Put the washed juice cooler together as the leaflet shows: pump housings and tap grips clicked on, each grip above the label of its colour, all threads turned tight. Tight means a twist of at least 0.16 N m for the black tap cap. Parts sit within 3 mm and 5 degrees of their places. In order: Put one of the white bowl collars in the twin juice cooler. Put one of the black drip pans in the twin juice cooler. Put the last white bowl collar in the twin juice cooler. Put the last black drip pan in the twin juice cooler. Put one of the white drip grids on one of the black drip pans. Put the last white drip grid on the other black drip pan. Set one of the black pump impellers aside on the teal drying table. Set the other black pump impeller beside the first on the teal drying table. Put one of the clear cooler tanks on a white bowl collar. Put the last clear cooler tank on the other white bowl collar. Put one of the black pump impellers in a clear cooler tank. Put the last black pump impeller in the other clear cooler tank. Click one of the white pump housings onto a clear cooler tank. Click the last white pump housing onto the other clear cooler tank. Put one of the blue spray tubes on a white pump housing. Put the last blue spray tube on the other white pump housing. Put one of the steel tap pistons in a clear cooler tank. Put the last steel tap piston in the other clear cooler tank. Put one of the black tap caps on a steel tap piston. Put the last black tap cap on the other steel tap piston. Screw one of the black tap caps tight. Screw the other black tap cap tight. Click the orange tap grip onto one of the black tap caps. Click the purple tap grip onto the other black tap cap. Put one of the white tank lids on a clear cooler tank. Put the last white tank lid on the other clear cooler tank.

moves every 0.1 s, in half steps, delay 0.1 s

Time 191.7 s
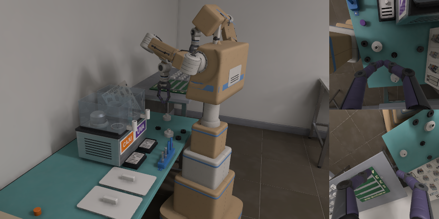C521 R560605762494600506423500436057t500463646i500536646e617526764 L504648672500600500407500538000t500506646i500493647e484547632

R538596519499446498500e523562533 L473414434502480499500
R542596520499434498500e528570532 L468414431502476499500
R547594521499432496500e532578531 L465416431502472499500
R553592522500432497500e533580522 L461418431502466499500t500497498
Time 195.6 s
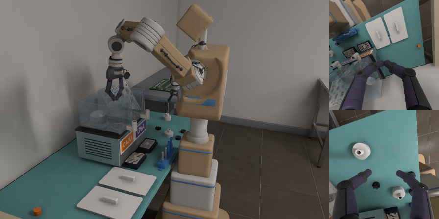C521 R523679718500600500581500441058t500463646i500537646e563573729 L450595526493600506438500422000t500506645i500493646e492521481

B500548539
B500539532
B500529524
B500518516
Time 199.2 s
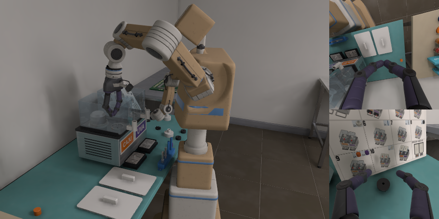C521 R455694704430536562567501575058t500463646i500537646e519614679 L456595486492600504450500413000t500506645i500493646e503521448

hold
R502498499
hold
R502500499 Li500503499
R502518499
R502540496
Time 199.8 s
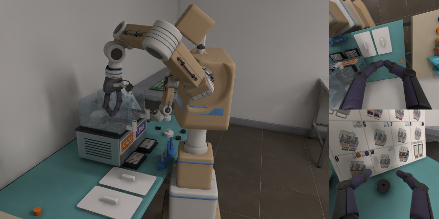C521 R455695704430535563567500574058t500463646i500537646e518615677 L456595486492600504450500413000t500506645i500493646e503521448

R502548496
R503544498
R503540498
R504534499
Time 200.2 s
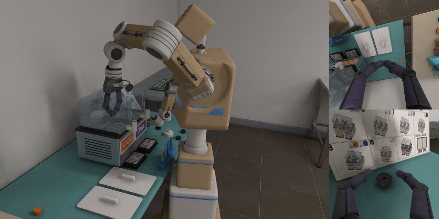C521 R455704704430534563567500574058t500463646i500537646e521623668 L456595486492600504450500413000t500506645i500493646e503521448

R504518499
hold
hold
hold
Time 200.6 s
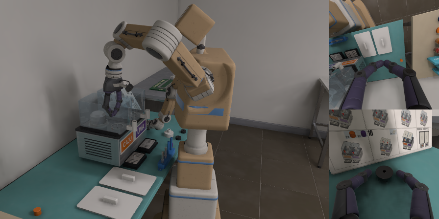C521 R455710704430535563567500574058t500463646i500537646e523629661 L456595486492600504450500413000t500506645i500493646e503521448

hold
R499496498
R498496497
hold
hold
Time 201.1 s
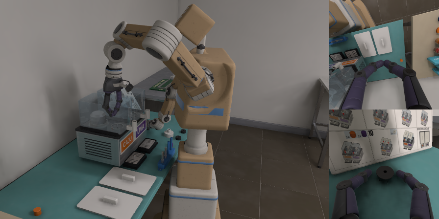C521 R455710703430535563567500574058t500463646i500537646e522628661 L456595486492600504450500413000t500506645i500493646e503521448

hold
R504496502
R505496503
hold
hold
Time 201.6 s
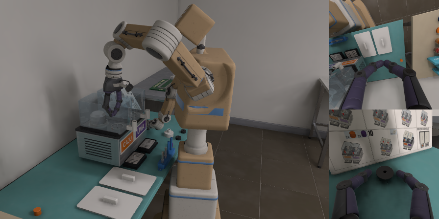C521 R455709704430535563567500574058t500463646i500537646e522628661 L456595486492600504450500413000t500506645i500493646e503521448

hold
Rt500505500i500495500
hold
Rt500505500i500495500
Rt500505500i500495500 Li500504498
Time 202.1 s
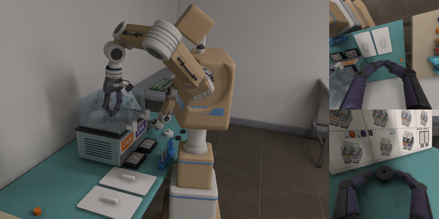C521 R455709704430535563567500574050t500467646i500533646e523628661 L456595486492600504450500413000t500506645i500493646e503521448

Rt500505500i500495500
Rt500504500i500495500
Rt500504500i500495500
Rt500504500i500495500
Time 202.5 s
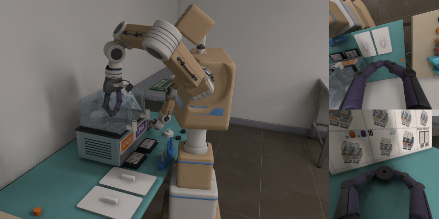C521 R455709704430535563567500574040t500472646i500528646e522628661 L456595486492600504450500413000t500506645i500493646e503521448

Rt500504500i500495500
Rt500501500i500497500 Li500503499
Rt500504499i500492498
Rt500505498
Rt500507498i500490497
Ri500491498
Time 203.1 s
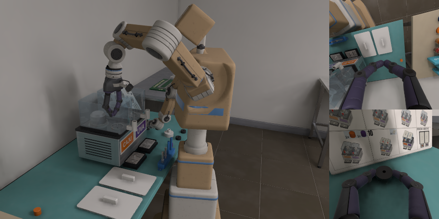C521 R455709704430535563567500574035t500474646i500525647e522628661 L456595486492600504450500413000t500506645i500493646e503521448

Rt500506499
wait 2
R503490500
R503482500
R501478502
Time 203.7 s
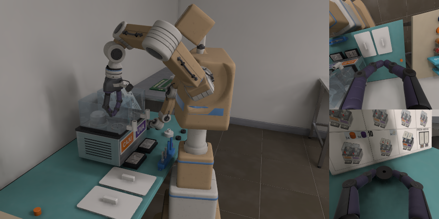C521 R455708704430535563567500574035t500474646i500525647e522628662 L456595486492600504450500413000t500506645i500493646e503521448

R500476500
R502470499
R503468500
R503478500
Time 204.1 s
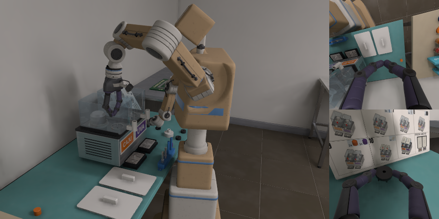C521 R455703704431535563567500574035t500474646i500525647e521623669 L456595486492600504450500413000t500506645i500493646e503521448

hold
hold
hold
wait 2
R502494499497500502500
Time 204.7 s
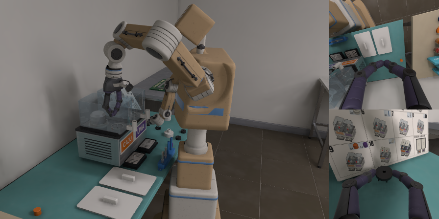C521 R455702704430535563567500574035t500474646i500525647e520621672 L456595486492600504450500413000t500506645i500493646e503521448

R502490499494502505500
R500488500492504509500
R502486499489506512500
R502486499487506513500
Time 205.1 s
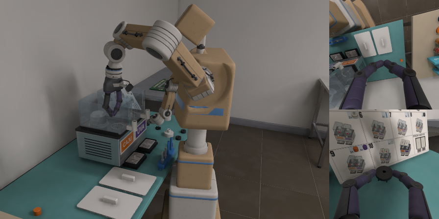C521 R455701704430535563568507573035t500474646i500525647e520620673 L456595486492600504450500413000t500506645i500493646e503521448

R500484500487506513500
R503486498484506512500
R505488496481506515500
R506490495478506517500
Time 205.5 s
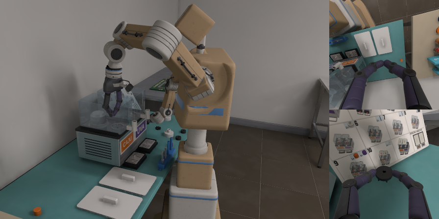C521 R455698703430535562570521568035t500474646i500525647e521619675 L456595486492600504450500413000t500506645i500493646e503521448

R506490495477506519500
R507490492471508521500
R509490493465508523500
R511488491460510527500
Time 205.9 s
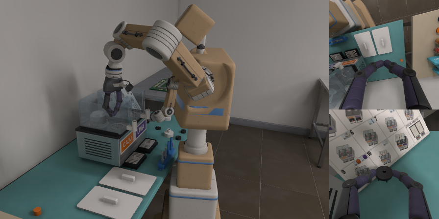C521 R456697702428537559569544557035t500474646i500525647e523618677 L456595486492600504450500413000t500506645i500493646e503521448

R513486490457512529500
R511486488452514530500
R513486490448514531500
R513484487445516531500
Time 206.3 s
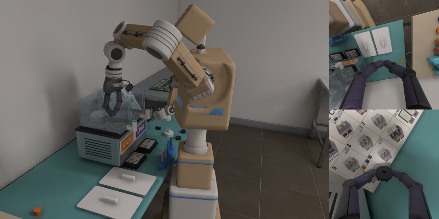C521 R458695700425541552561574530035t500474646i500525647e527616681 L456595486492600504450500413000t500506645i500493646e503521448

R514484486444518529500
R513484487443518528500
R513488487442518526500
R513494487442520526500
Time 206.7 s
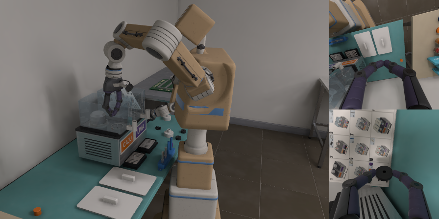C521 R461692697423545545544589487035t500474646i500526647e533613686 L456595486492600504450500413000t500506645i500493646e503521448

R514502489442522523500
R514506489443520522500
R511506488444522519500
R511506488445522518500
